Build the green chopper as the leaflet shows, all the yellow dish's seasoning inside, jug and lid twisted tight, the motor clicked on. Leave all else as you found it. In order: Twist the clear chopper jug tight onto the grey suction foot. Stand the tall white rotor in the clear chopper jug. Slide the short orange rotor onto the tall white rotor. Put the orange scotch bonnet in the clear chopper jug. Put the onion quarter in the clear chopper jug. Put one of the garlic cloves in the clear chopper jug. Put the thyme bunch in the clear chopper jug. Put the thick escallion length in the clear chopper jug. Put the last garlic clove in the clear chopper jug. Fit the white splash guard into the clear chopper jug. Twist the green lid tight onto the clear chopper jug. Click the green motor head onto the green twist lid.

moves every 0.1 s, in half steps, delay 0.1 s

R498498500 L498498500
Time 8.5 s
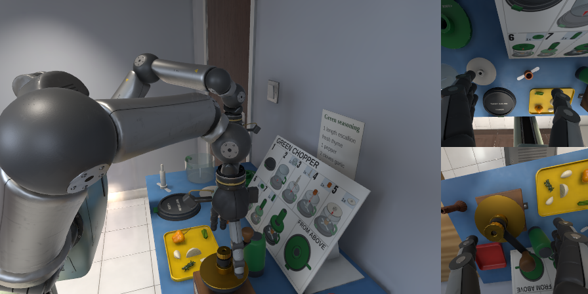C521 R504602374499600500479500598126t500425645i523574647m500574647r477574647e462521312 L510597469500600501520501402126t500576645i523426647m500426647r477426647e437520495

hold
R498492500e503494504 L496492501e504494497
R498484500e503484504 L498484500e504486499
R496476501e502478502 L498476500e504478499
R496470501e502472502 L498470500e504474499
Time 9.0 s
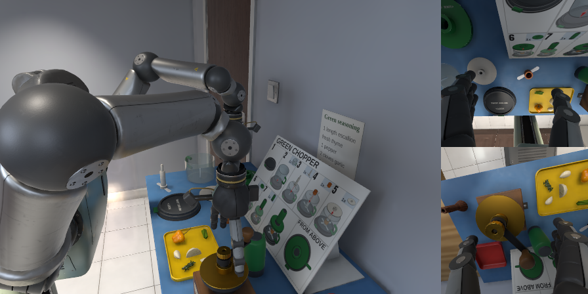C521 R504600374499600500479500598126t500425645i523574647m500574647r477574647e462518312 L510595469500600501520501402126t500576645i523426647m500426647r477426647e437517495

R498464500e505466503 L496464501e504466499
R498458500e503460504 L498458498e504460497
R498450500e501456504 L498450500e503456495
R498444498e499454504 L498446500e502456491
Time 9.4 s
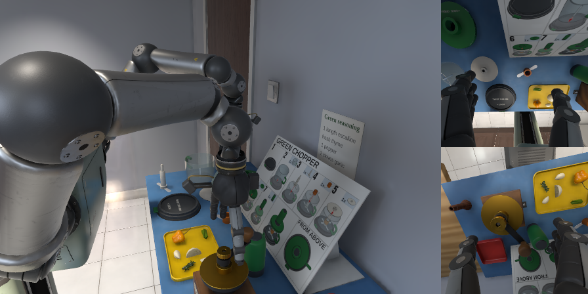C521 R504593374499600500479500598126t500425645i523574647m500574647r477574647e462512312 L510588469500600501520501402126t500576645i523426647m500426647r477426647e437511495

R498448500e499456504 L496450501e503456493
R498456500e503458504 L496456499e504460497
R498460500e505460503 L498460498e504460499
R498460500e504460501 L498460500e504460499
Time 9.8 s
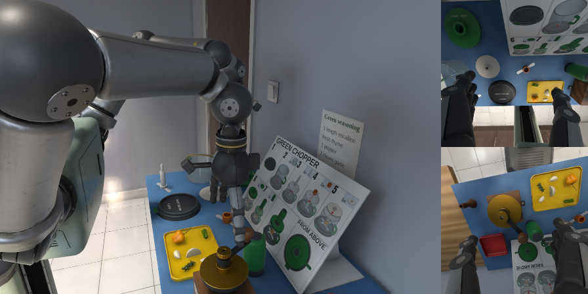C521 R504582374499600500479500598126t500425645i523574647m500574647r477574647e461502313 L509577469500600501520501402126t500576645i523426647m500426647r477426647e437501494

R498458500e502460502 L498458500e504460497
R496456501e503458504 L498454500e504460497
R496458499e503458504 L496458501e504460499
R498458498e503458504 L496458501e504460499
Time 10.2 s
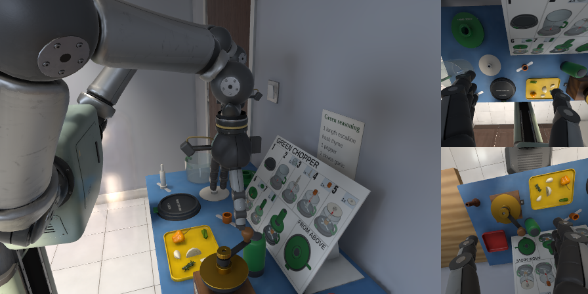C521 R504573374499600500479500598126t500425645i523574647m500574647r477574647e461493313 L510568469500600501520501402126t500576645i523426647m500426647r477426647e437492494

R498454500e503458504 L498454500e504458497
R498456500e505460503 L498456498e506460497
R498454500e503458504 L498456500e504458497
R496458501e503458504 L498458500e504460497
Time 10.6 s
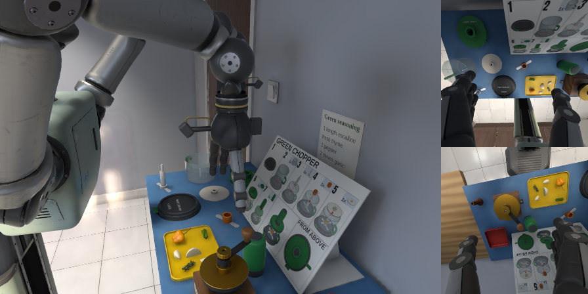C521 R505563374499600500479500598126t500425645i523574647m500574647r477574647e461481313 L510558469500600501520501402126t500576645i523426647m500426647r477426647e437480494

R496458501e503458504 L498458500e504460497
R498460500e505460503 L496458501e504460499
R498456500e503458504 L496456501e504460497
R498456500e503458504 L498458498e504460497
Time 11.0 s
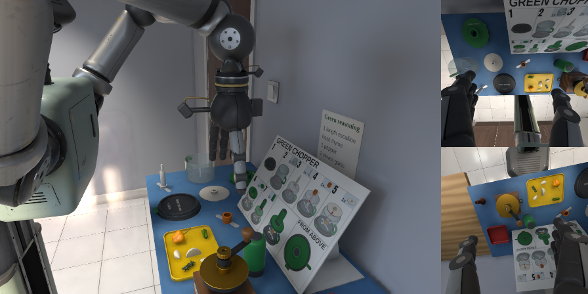C521 R505554374499600500479500598126t500425645i523574647m500574647r477574647e461472313 L510549469500600501520501402126t500576645i523426647m500426647r477426647e437471494

R496454501e503458504 L498456498e504458497
R496458501e505460503 L496458501e504460499
R498458500e503458504 L496456501e504460497
R498458500e503458504 L496458501e506460497
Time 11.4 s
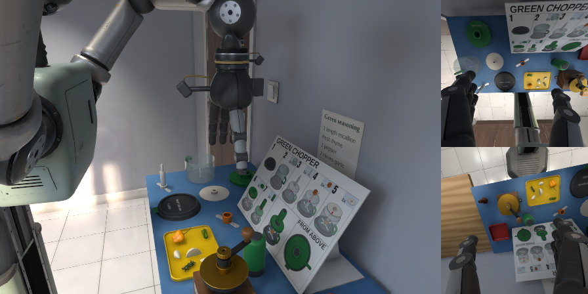C521 R504545374499600500479500598126t500425645i523574647m500574647r477574647e461463313 L510540469500600501520501402126t500576645i523426647m500426647r477426647e437462494

R496458501e503460504 L498458500e506462497
R496458501e503460504 L498458500e506462497
R498456498e503460504 L498458500e504460497
R498458498e505460503 L496458501e504460497
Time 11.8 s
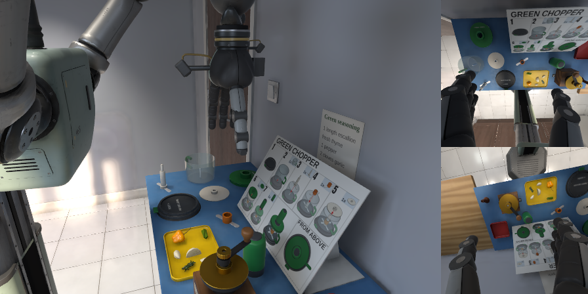C521 R504536374499600500479500598126t500425645i523574647m500574647r477574647e461454313 L510531469500600501520501402126t500576645i523426647m500426647r477426647e437453494

R496458501e505460503 L496458499e504460499
R496460501e505460503 L496458499e506462499
R498456500e503458504 L498456500e506460497
R498456500e503458504 L498458500e503460495
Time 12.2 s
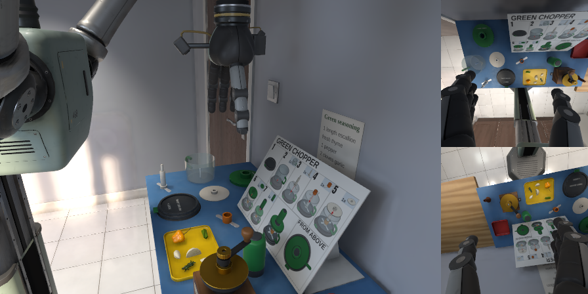C521 R504528374499600500479500598126t500425645i523574647m500574647r477574647e461448312 L510523469500600501520501402126t500576645i523426647m500426647r477426647e437447494

R496458501e503458504 L496458501e504460497
R496458501e505460503 L496458501e504462499
R498460500e505460503 L496462501e506462499
R498464500e507460503 L498466500e506462501
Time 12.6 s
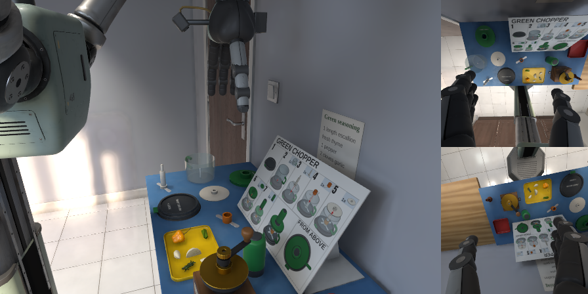C521 R504519374499600500479500598126t500425645i523574647m500574647r477574647e461439312 L510514469500600501520501402126t500576645i523426647m500426647r477426647e437438494

R496474501e507468503 L496474501e507470503
R496482501e505478503 L496480501e506480501
R498488500e503490504 L498488500e504492497
hold
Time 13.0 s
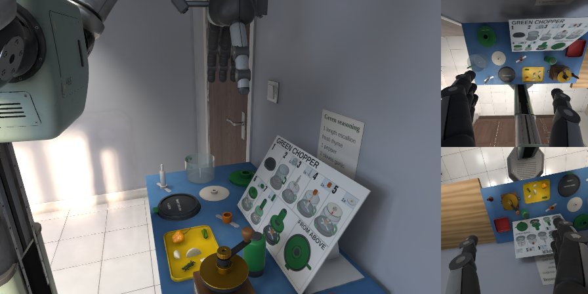C521 R504514374499600500479500598126t500425645i523574647m500574647r477574647e462431312 L510508469500600501520501402126t500576645i523426647m500426647r477426647e437430495

hold
hold
B498501494
B492504479
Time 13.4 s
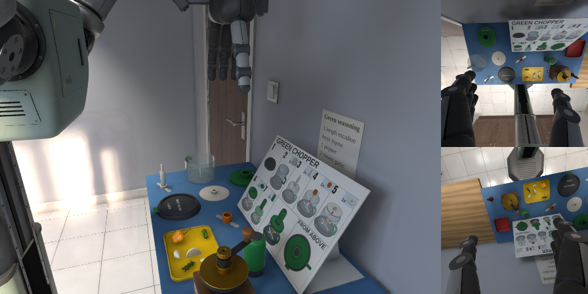C521 R505513374499600500480500598126t500425645i523574647m500574647r477574647e462431312 L510508469500600501520501402126t500576645i523426647m500426647r477426647e437430495

R494498499 B485508461
B479512447
B476514439
B475514436
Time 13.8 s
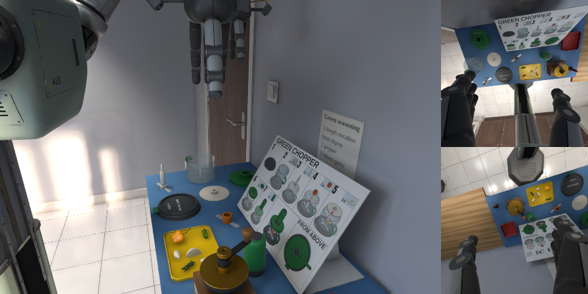C521 R493513362499600500492500600126t500425645i523574647m500574647r477574647e446431307 L511508455500600501508501400126t500576645i523426647m500426647r477426647e440430491

B478513442
B482511451
B488507468
B495503485
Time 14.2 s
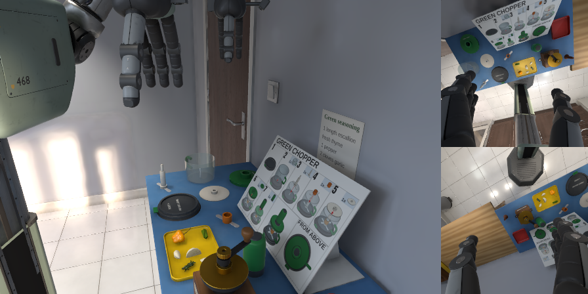C521 R473513348499600500509500600126t500425645i523574647m500574647r477574647e415432302 L506508437500600501491501400126t500576645i523426647m500426647r477426647e446431483

hold
hold
hold
hold
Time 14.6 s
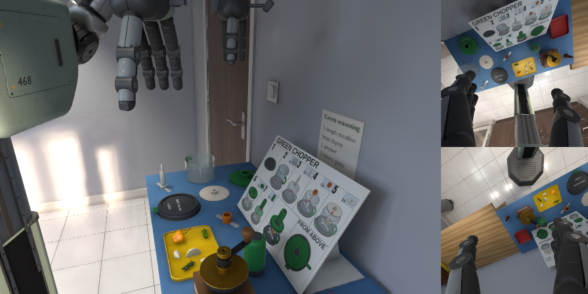C521 R475513348498600500510500600126t500425645i523574647m500574647r477574647e415431302 L508508437500600501490501400126t500576645i523426647m500426647r477426647e446430483

hold
hold
hold
hold
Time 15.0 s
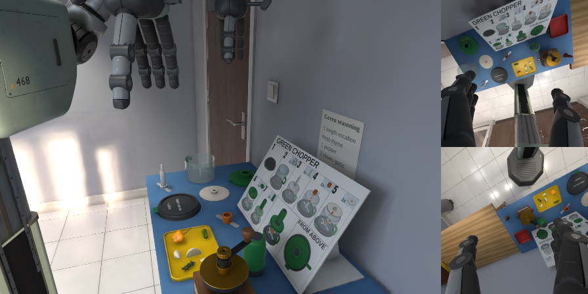C521 R473513348499600500510500600126t500425645i523574647m500574647r477574647e414431301 L507508437500600501490501400126t500576645i523426647m500426647r477426647e445430483

hold
hold
Lt500504498i500496498m500496498r500496498
Lt500513492i500487493m500487493r500487493
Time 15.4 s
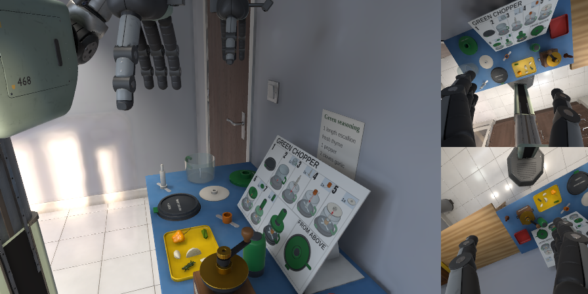C521 R474513348499600500510500600126t500425645i523574647m500574647r477574647e414431302 L507508437500600501490501400126t500576645i523426646m500426646r477426646e446430483

Lt500521485i500478487m500478487r500478487
Lt500524482i500478486m500478486r500478486
Lt500518485i500482487m500482487r500482487
hold
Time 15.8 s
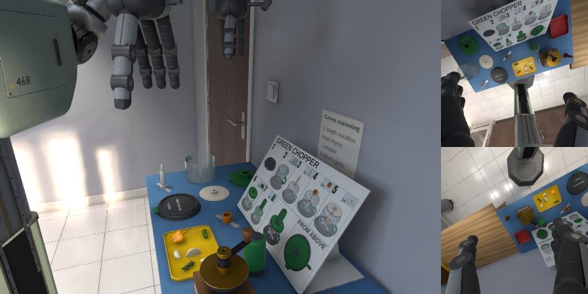C521 R474513348499600500510500600126t500425645i523574647m500574647r477574647e414431302 L507508437500600501490501400126t500595632i523405635m500405635r477405635e445430483

hold
hold
L493500507500492500500t500499501i500502501m500502501r500502501
L492506514500480500500t500495505i500506504m500506504r500506504
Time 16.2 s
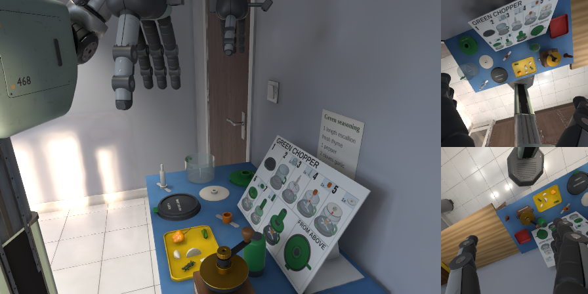C521 R474513348499600500510500600126t500425645i523574647m500574647r477574647e414431302 L507508437500600501492501400126t500602625i523399629m500399629r477399629e446431483

L491516526500464500500t500491508i500509506m500509506r500509506
L487526539500448500500t500489510i500511507m500511507r500511507e501512538
L485536550500432498500t500488510i500512508m500512508r500512508e497514547
L482542554500424498500t500499501i500499499m500499499r500499499e500524555
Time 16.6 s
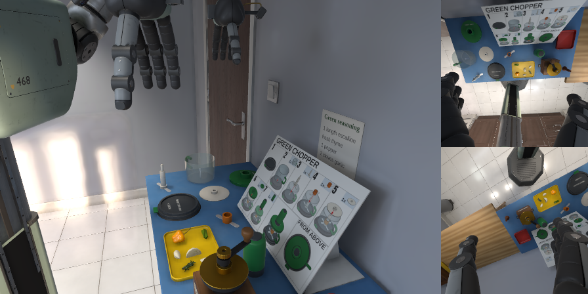C521 R474513347499600500510500600126t500425645i523574647m500574647r477574647e414431302 L505512443500600501522501402126t500594633i523409636m500409636r477409636e446432489

L482546554500420500500t500492505i500504502m500504502r500504502e505534558
L482548554500420500500t500495503i500504502m500504502r500504502e507536556
L482550554500420500500i500504502m500504502r500504502e505538556
L482550554500420500500t500494503i500503502m500503502r500503502e502540555
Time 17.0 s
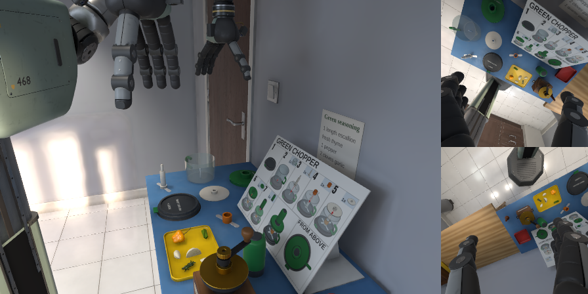C521 R474513348499600500510500600126t500425645i523574647m500574647r477574647e414431302 L501524456500600501578500437126t500587638i523414639m500414639r477414639e445441506

L483552552500420500500t500492504i500503502m500503502r500503502e500540551
L482554554500420500500t500500501i500501501m500501501r500501501e497542549
L482554554500418500500t500501500i500499500m500499500r500499500e495544550
L481554552500420500500t500498501i500501501m500501501r500501501e494544546
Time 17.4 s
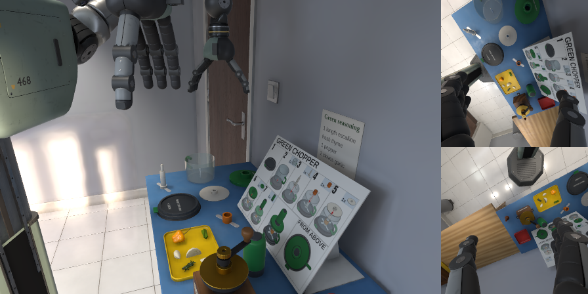C521 R474513348499600500510500600126t500425645i523574647m500574647r477574647e414431302 L498536468500600500600500493126t500584640i523415640m500415640r477415640e444450518

L481556552500420500500t500501499i500501501m500501501r500501501e494544542
L481556552500422500500e491544540
L484556554500420500500e487544541
L484556554500420500500e487544537
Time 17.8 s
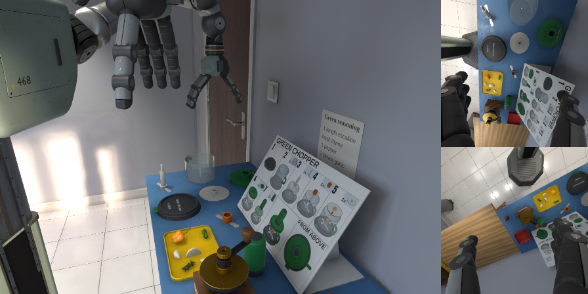C521 R474513348499600500510500600126t500425645i523574647m500574647r477574647e414431302 L495547478500600500590500543126t500584640i523416641m500416641r477416641e442457525

L481556552500420500500e484544536
L481556552500418500500e482552536
L482556554500420500500
L483554552500422500500
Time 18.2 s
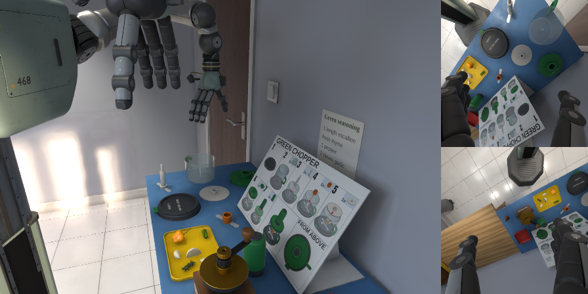C521 R474513348499600500510500600126t500425645i523574647m500574647r477574647e414431302 L491560490500600500549500587126t500585639i523416641m500416641r477416641e437468534

L483556552500420500500
L481556552500420500500
L481556552500420500500
L483554552500420500500
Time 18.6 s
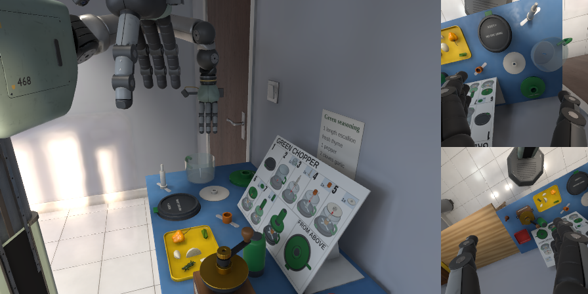C521 R474513348499600500510500600126t500425645i523574647m500574647r477574647e414432302 L487574503500600500485500599126t500585639i523416641m500416641r477416641e430481543

L483554550502420500500
L483554550502422500500
L483556552500420500500e473542517
L481556552500420500500e471544518
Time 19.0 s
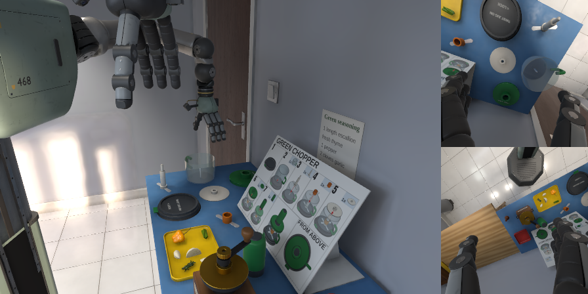C521 R474513348499600500510500600126t500425645i523574647m500574647r477574647e414432302 L485585513500600500437500578126t500585639i523416641m500416641r477416641e425487546

L481556552500422500500e476538513
L483554552500422500500
L483554550500420500500
L483554550500420498500
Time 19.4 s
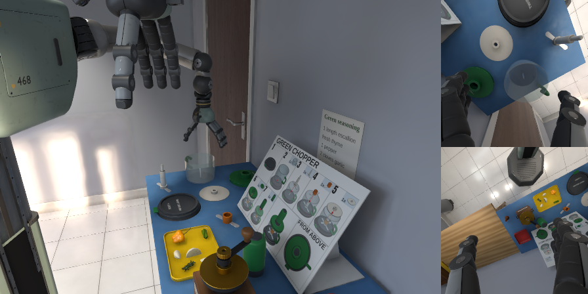C521 R474513348499600500510500600126t500425645i523574647m500574647r477574647e414431302 L481599526499600500402499521126t500585639i523416641m500416641r477416641e418497549

L484548546500430498500
L485540539500440500500
L489528527500456500500
L493518516502472500500
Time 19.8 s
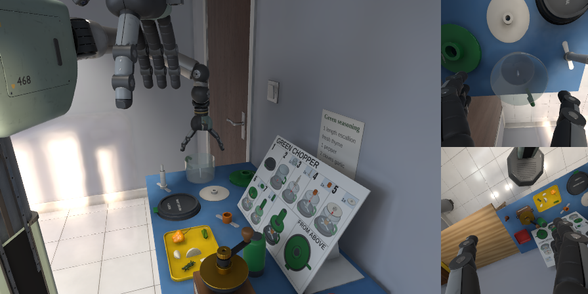C521 R474513348499600500510500600126t500425645i523574647m500574647r477574647e414431302 L478609535500600499403499476126t500585639i523416641m500416641r477416641e416499550

L495506505502488500500
hold
hold
hold
hold
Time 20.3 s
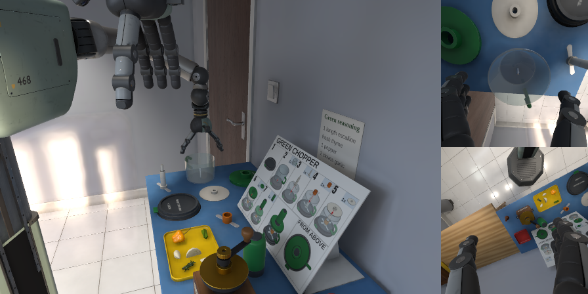C521 R474513348499600500510500600126t500425645i523574647m500574647r477574647e414431302 L477610536500600500404500471126t500585639i523416641m500416641r477416641e416499550

hold
hold
L497496496
hold
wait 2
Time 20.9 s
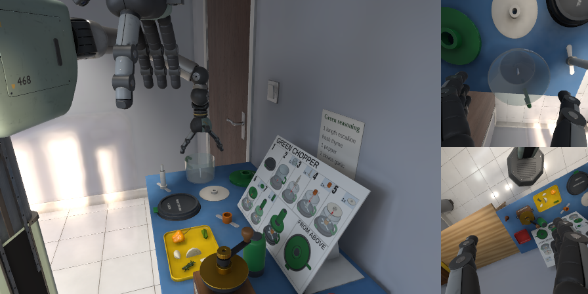C521 R474513348499600500510500600126t500425645i523574647m500574647r477574647e414431302 L477609535500600500404500471126t500585639i523416641m500416641r477416641e416499550

L493502497
L491508494
L491520494500498498500
L493530493
L491538496500500500500
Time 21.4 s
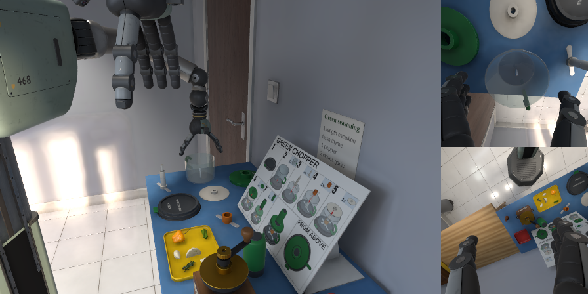C521 R474513348499600500510500600126t500425645i523574647m500574647r477574647e414431302 L476613535500600500404500471126t500585639i523416641m500416641r477416641e416500549

L493540495i500502501m500502501r500502501e519512492
L495532497t500496502i500505503m500505503r500505503e517512495
L498520498i500505503m500505503r500505503e513506495
Li500505503m500505503r500505503e506504497
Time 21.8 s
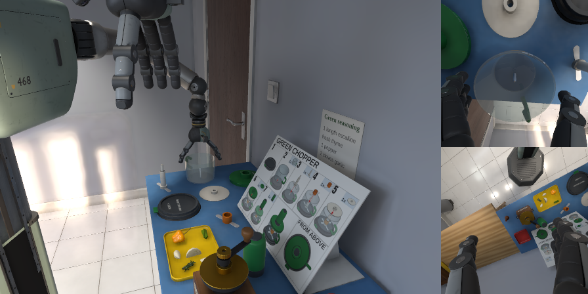C521 R474513348499600500510500600126t500425645i523574647m500574647r477574647e414432302 L475620534500600500404500471126t500585639i523418642m500418642r477418642e419502549

Lt500498502i500505503m500505503r500505503
L496498499i500505503m500505503r500505503
Lt500498501i500505502m500505502r500505502
Lt500495503i500505501m500505501r500505501
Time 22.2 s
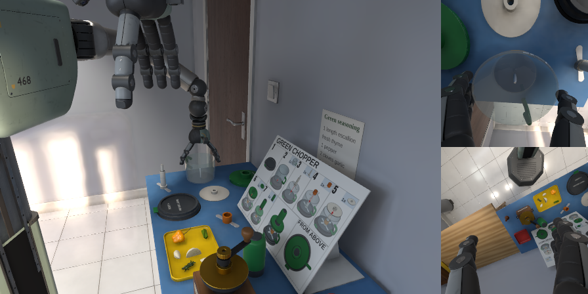C521 R474513348499600500510500600126t500425645i523574647m500574647r477574647e414431302 L475621534500600500404500471126t500582642i523424646m500424646r477424646e419502548

Lt500495503i500505500m500501500r500505500
Lt500501500i500505500m500499500r500505500
Li500505500r500505500
Lt500501499i500506500r500501500
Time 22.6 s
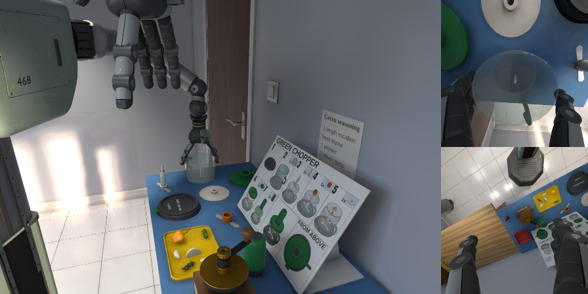C521 R474513348499600500510500600126t500425645i523574647m500574647r477574647e414431302 L476621534500600500404500471126t500581643i523431646m500424645r477430646e419502548

Lt500490504i500502501m500501500r500503501
Lt500479508i500505502m500506502r500507502
Lt500470509i500510503m500511503r500513503
L497496494500504500500t500471508i500515504m500513504r500516504
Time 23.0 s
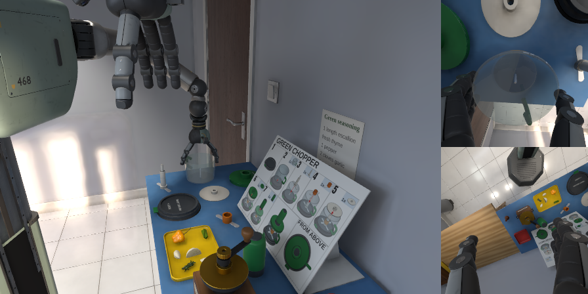C521 R474513348499600500510500600126t500425645i523574647m500574647r477574647e414431302 L475621534500600500404500471126t500578643i523431646m500425646r477431646e419502548

L496492491500510498500t500471507i500518503m500515505r500519503
L494484481500524498500i500519503m500515505
L490474471502540498500r500520504
L486466460502556500500i500518503r500519504
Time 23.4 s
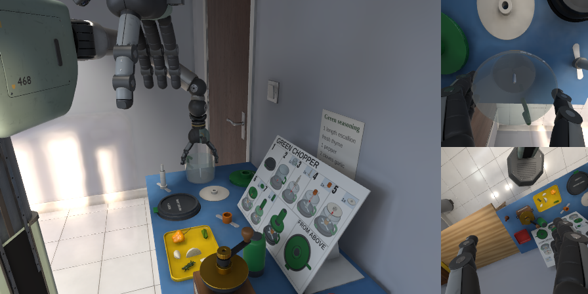C521 R474513348499600500510500600126t500425645i523574647m500574647r477574647e414431302 L475620533500600499402500479126t500576644i523432646m500426646r477431646e418502549

L483462452500568500500
L484466446500574500500
L482476446502576500500
L484486448500576500500
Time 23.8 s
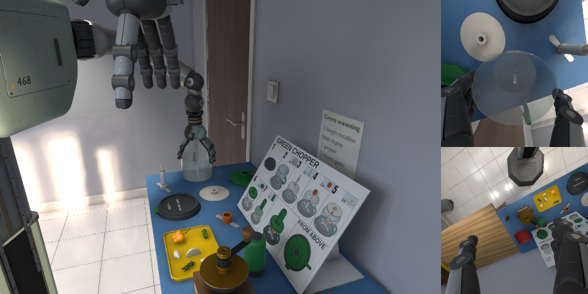C521 R474513348499600500510500600126t500425645i523574647m500574647r477574647e414431302 L472613523500600500404500527126t500576644i523432646m500426646r477431646e416501550

L484492448500576500500
L484496446500576500500e523498494
L482498446500574500500e529496490
L482496446500574500500e529494490
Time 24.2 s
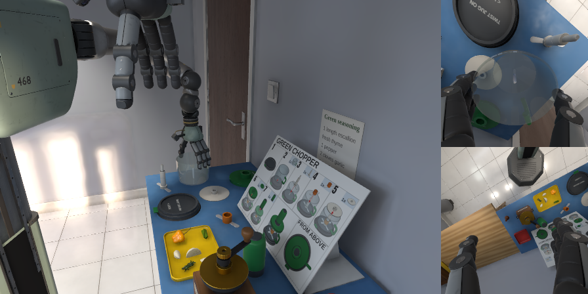C521 R474513348499600500510500600126t500425645i523574647m500574647r477574647e414431302 L469612512500600500434500575126t500576644i523432646m500426646r477431646e418501549

L482496446500576500500
L484496446500576498500
L482498446500576500500t500473508
L484498446502576500500
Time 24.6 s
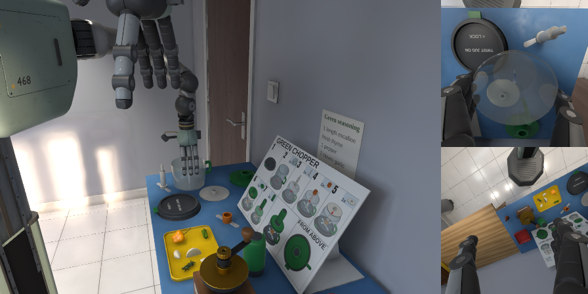C521 R474513348499600500510500600126t500425645i523574647m500574647r477574647e414431302 L466612501500600499484501599126t500576644i523432646m500426646r477431646e424500547

L484498446500576498500
L482498446500574498500
L482496448500574500500
L484496448500574500500
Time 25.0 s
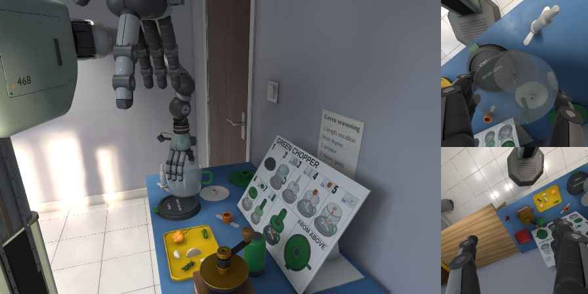C521 R474513348499600500510500600126t500425645i523574647m500574647r477574647e414431302 L462612488500600500547500588126t500577644i523432646m500427646r477432646e433501543

L484500446500574500500
L482504450500570500500
L486510458500560498500
L487512466500548498500
